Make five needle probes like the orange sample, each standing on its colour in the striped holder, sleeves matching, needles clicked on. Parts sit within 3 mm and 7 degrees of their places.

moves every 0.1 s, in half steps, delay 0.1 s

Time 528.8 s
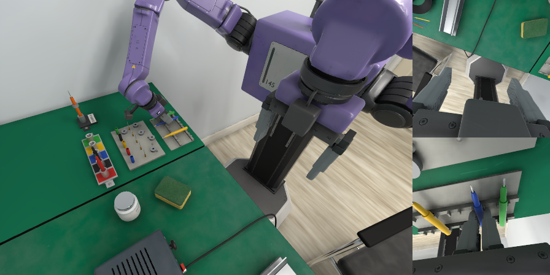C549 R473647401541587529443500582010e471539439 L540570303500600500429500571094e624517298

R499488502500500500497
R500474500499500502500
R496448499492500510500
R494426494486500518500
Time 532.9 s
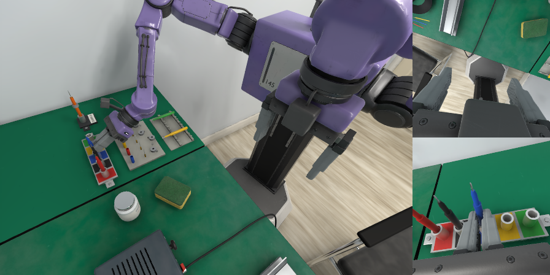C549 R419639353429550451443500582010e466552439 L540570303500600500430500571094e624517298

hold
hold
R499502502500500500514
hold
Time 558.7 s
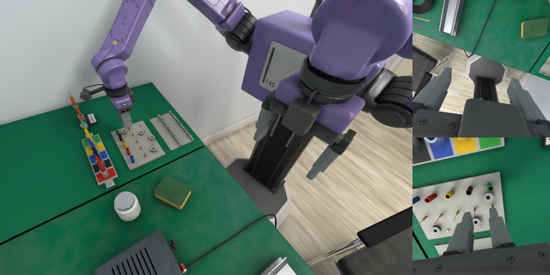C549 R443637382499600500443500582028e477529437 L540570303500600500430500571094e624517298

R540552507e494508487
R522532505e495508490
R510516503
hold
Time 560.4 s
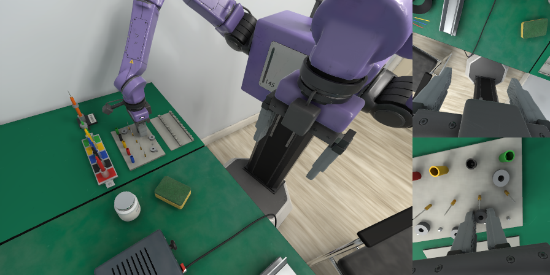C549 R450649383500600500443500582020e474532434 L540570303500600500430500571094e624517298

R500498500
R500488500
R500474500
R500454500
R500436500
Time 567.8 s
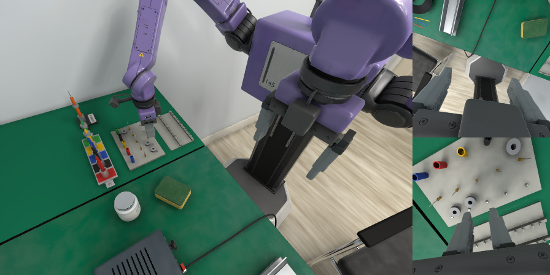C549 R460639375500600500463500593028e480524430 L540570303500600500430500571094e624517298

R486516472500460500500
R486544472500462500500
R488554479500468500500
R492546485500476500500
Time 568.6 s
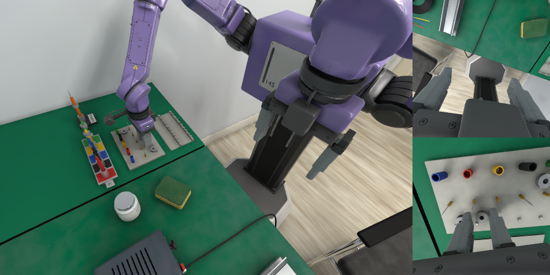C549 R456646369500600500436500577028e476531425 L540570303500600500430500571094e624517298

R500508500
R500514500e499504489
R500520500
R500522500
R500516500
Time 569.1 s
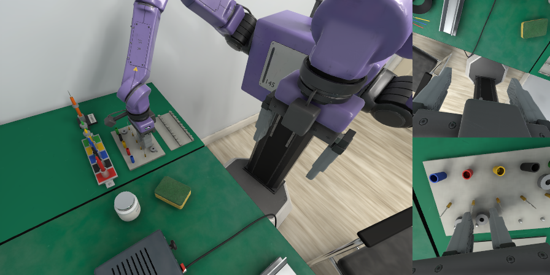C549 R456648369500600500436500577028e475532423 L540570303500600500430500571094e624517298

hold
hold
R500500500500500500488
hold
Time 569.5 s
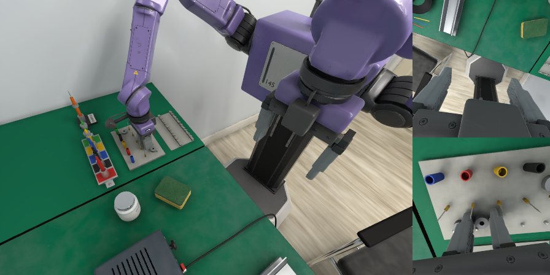C549 R456649369500600500436500577028e475533423 L540570303500600500430500571094e624517298

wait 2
R500498500500500500495
R500488500
R500474500
R500454500
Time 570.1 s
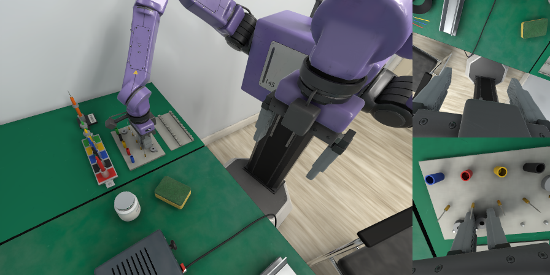C549 R456649369500600500436500577020e475532424 L540570303500600500430500571094e624517298

R500434500
R494412498500502500500
R485398495500504500500
R459400485500506500500e520470521
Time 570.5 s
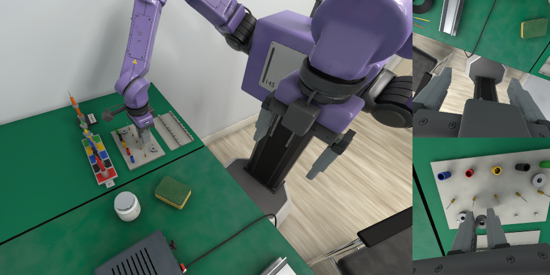C549 R456637369500600500437500577020e478527429 L540570303500600500430500571094e624517298

R433412474500506500500e511488499
R408430466500506500500e497508478
R393446459e487524462
R388458457500506500500e481534450
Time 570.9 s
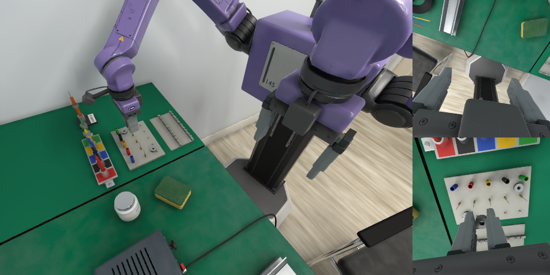C549 R445623365500600500439500579020e479526428 L540570303500600500430500571094e624517298

R386466457
R391480452499506502500
R400494453499504502500
R423506458499504502500
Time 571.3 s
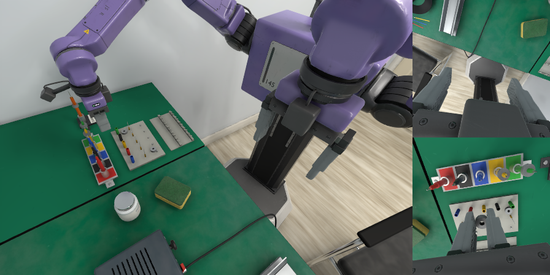C549 R429618359501600500441500581020e476532420 L540570303500600500430500571094e624517298

R447510468
R470508482
hold
hold
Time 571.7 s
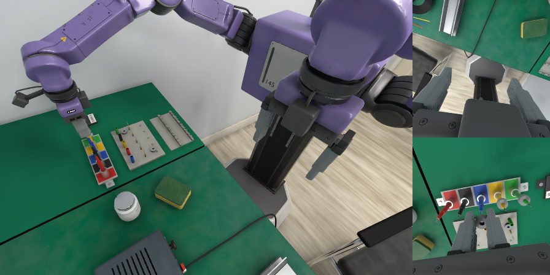C549 R418619353500600500443500582020e474541411 L540570303500600500430500571094e624517298

hold
hold
R500510500
R502516501
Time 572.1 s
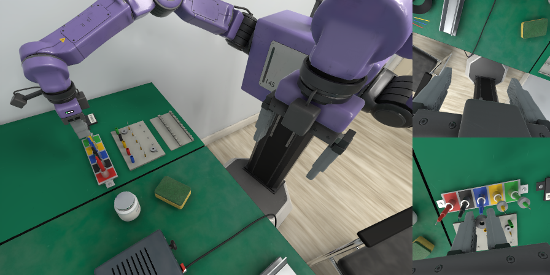C549 R418619352500600500443500582020e474542411 L540570303500600500430500571094e624517298

R502524501
R500526500
R500528500
R500530500
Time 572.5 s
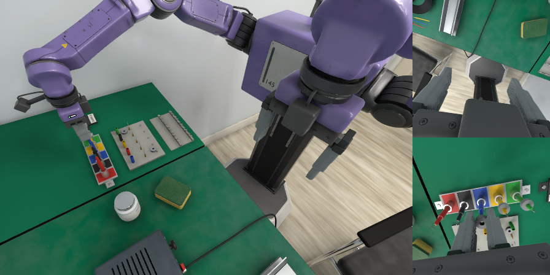C549 R418624352500600500443500582020e473543410 L540570303500600500430500571094e624517298

R500530500
R500530500
R500526500
R500524500
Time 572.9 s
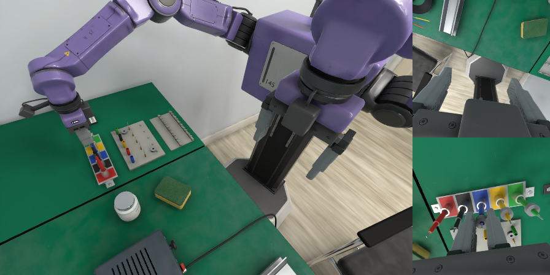C549 R418628352500600500443500582020e473545410 L540570303500600500430500571094e624517298

R500516500
R500508500
hold
hold
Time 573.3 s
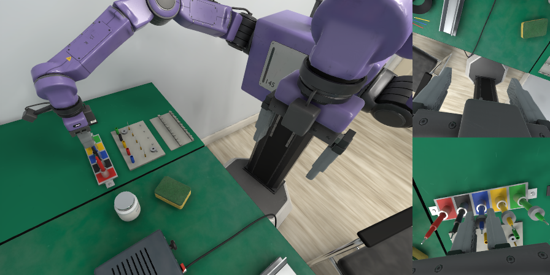C549 R418631352500600500443500582020e472547410 L540570303500600500430500571094e624517298

R500500500
hold
R500500500500500500510
R500500500500500500508
hold
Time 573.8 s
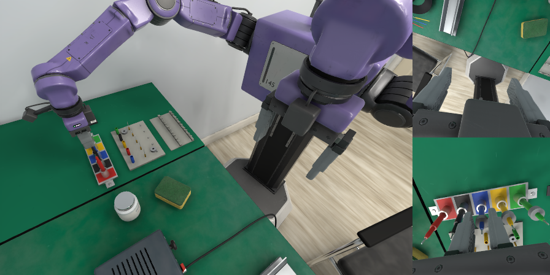C549 R418631352500600500443500582030e472547410 L540570303500600500430500571094e624517298

hold
R507500504500504500500
R517498512500508500500
R541496524500520500500e509454530
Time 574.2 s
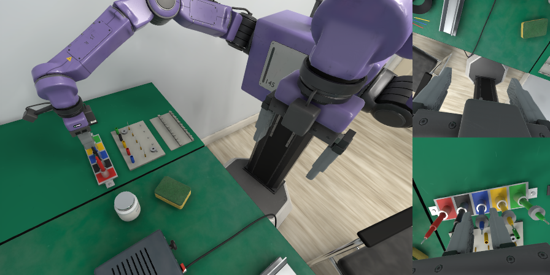C549 R418631353500600500444500583028e472546410 L540570303500600500430500571094e624517298

R570492537500532500500
R598490542500544500500
R620492537500554500500
R632498526501558498500
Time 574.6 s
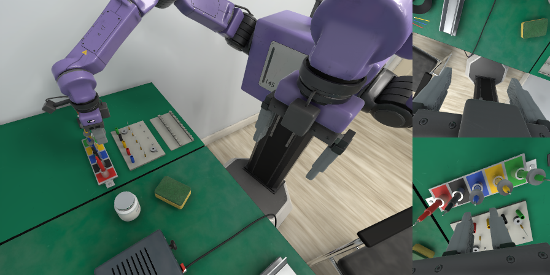C549 R429630358499600500459500591028e474538416 L540570303500600500430500571094e624517298

R637506519501558498500e542432520
R635516517501556498500e543442503
R632528515501554498500e544450489
R613546514501554498500e533470475
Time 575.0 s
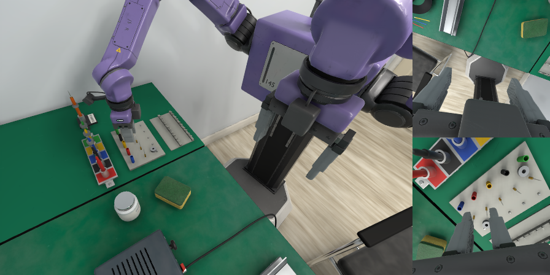C549 R454632362499600500494500600028e482524421 L540570303500600500430500571094e624517298

R583566510501552498500
R551574506501546498500
R524568504500536500500
R512548502500524500500
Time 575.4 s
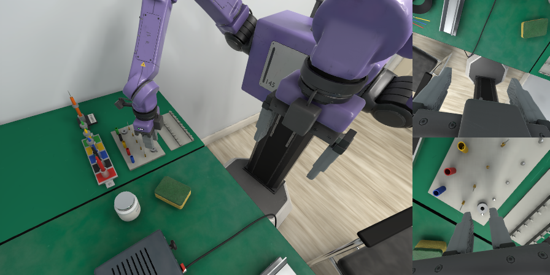C549 R465642363500600500521500598028e484524414 L540570303500600500430500571094e624517298

R506526502
hold
hold
hold
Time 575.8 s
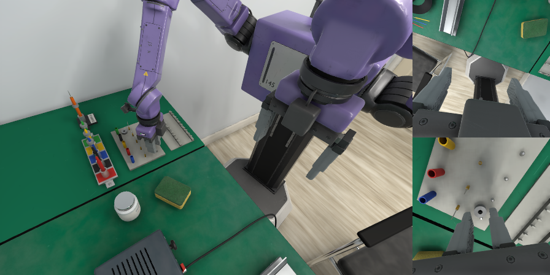C549 R465646363500600500526500597028e484525412 L540570303500600500430500571094e624517298

hold
R498506499
R500512500
R500518500
R500520500
R500516500
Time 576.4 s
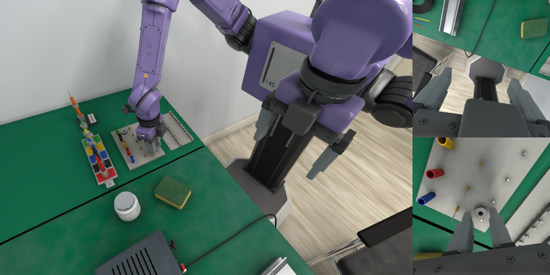C549 R465648363500600500526500597028e483527411 L540570303500600500430500571094e624517298

R500510500500500500488
hold
hold
hold
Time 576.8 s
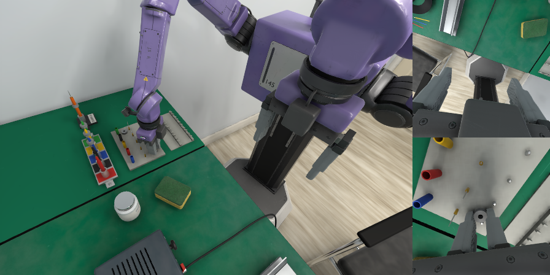C549 R465649363500600500526500597020e483527410 L540570303500600500430500571094e624517298

R500500500
R500488500500500500495
R500474500
R500452500500494500500
R500434500500486500500
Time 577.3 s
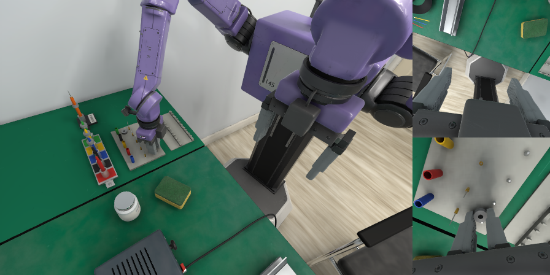C549 R465647363500600500526500597020e484525412 L540570303500600500430500571094e624517298

R494412498500470500500
R485398495500456500500e516464556
R458400486500446500500e504480546
R433412474501442498500
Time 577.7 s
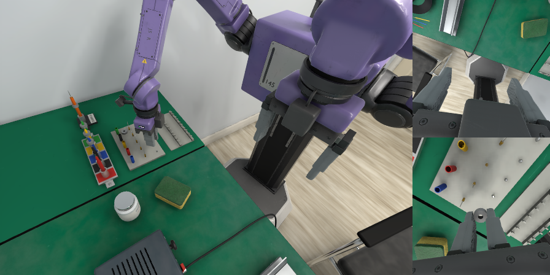C549 R464633362499600500509501600020e486520421 L540570303500600500430500571094e624517298

R407432463501444498500
R392448457500446500500
R385460452500448500500
R385466452499448502500
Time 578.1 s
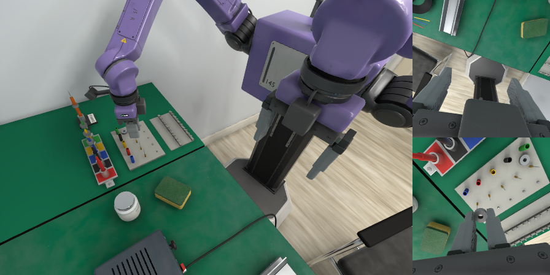C549 R449621357500600500477500597020e481525420 L540570303500600500430500571094e624517298

R391480452499448502500
R400492451499450502500
R421506458499460502500
R445510468499472502500
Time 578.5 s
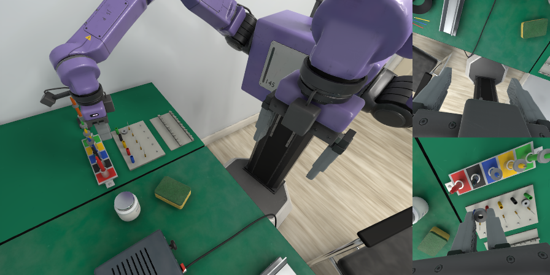C549 R431618349500600500451500587020e477536412 L540570303500600500430500571094e624517298

R471510480
hold
hold
R500500500
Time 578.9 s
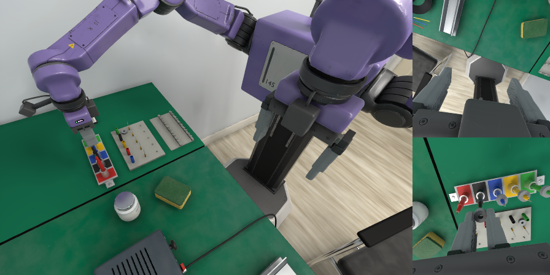C549 R426619345500600500443500582020e476539408 L540570303500600500430500571094e624517298

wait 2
R500508500
R500516500
R500524500
R500526500
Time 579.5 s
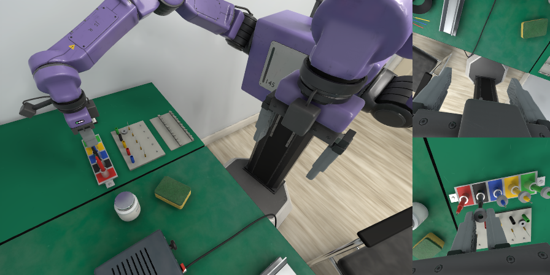C549 R426621345500600500443500582020e476540408 L540570303500600500430500571094e624517298

R500528500
R500528500e498510493
R500530500e498512493
R500528500500498500500e498512493
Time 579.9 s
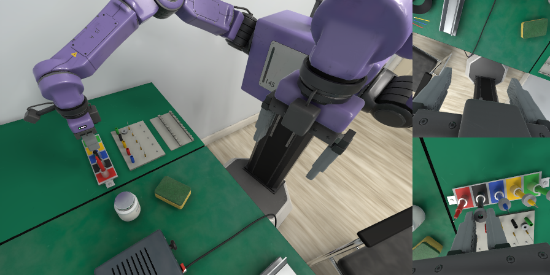C549 R426626345500600500443500582020e475542407 L540570303500600500430500571094e624517298

R500528500e497512495
R500524500
R500516500
R500508500
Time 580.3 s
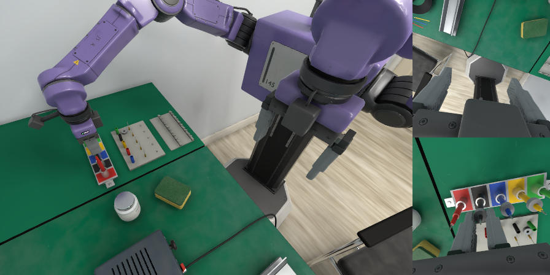C549 R426630345500600500443500582020e475544406 L540570303500600500430500571094e624517298

hold
hold
R502502501500500500510
R500502500500500500508
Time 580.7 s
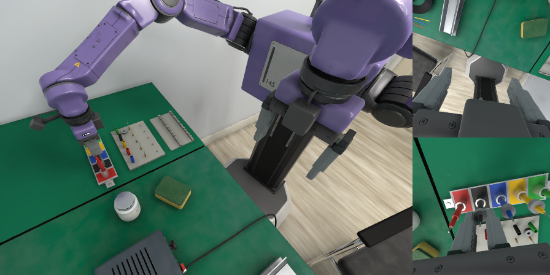C549 R426631345500600500443500582030e475544406 L540570303500600500430500571094e624517298

R500500500
hold
R507498504
R517498512
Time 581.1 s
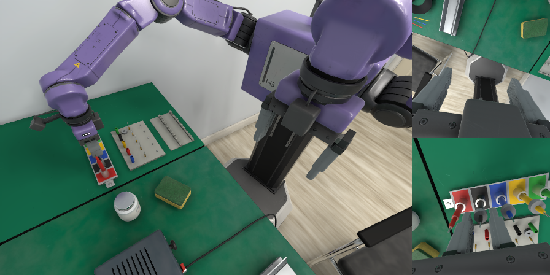C549 R426631346500600500443500582028e474544407 L540570303500600500430500571094e624517298

R532498531
R549498558
R550504586
R536512609
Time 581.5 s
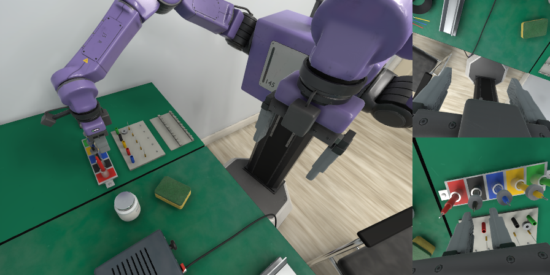C549 R432631353499600500443499582028e475537415 L540570303500600500430500571094e624517298

R517522623e497468594
R502534629e498482592
R498546617e494498578
R498558598e490512558
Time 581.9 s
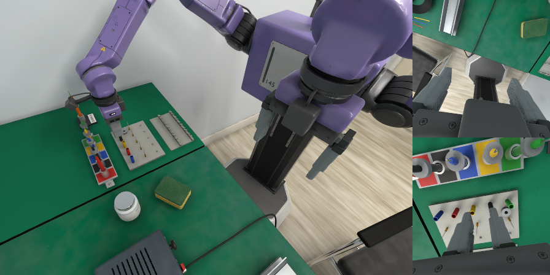C549 R434635373499600500443500582028e474533430 L540570303500600500430500571094e624517298

R498562571e488518536
R497556547e488520517
R498540527e491516508
R500522513e495510503
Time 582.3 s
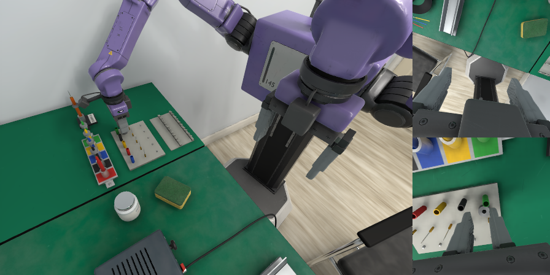C549 R434645383500600500443500582028e472536435 L540570303500600500430500571094e624517298

R501508504500500500500e498504499
hold
hold
hold
R500508500
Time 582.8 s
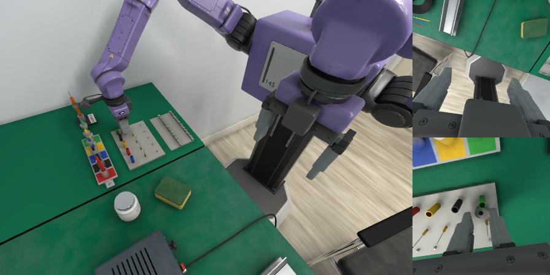C549 R434646383500600500443500582028e472537435 L540570303500600500430500571094e624517298

R500514500
R500520500
R500520500
R500516500
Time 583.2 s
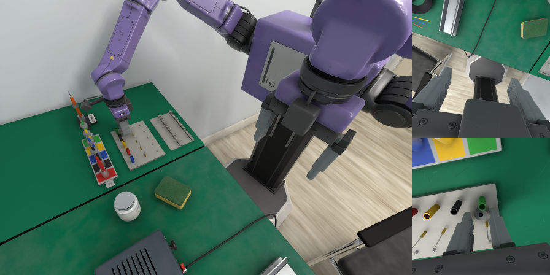C549 R434647383500600500443500582028e471538435 L540570303500600500430500571094e624517298

hold
hold
R500500500500500500488
hold
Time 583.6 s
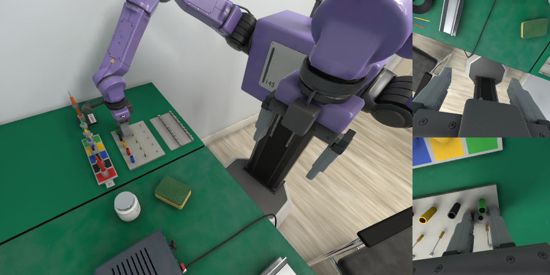C549 R434649383500600500443500582027e471539434 L540570303500600500430500571094e624517298

hold
hold
R500498500500500500495
R500486500
R500470500
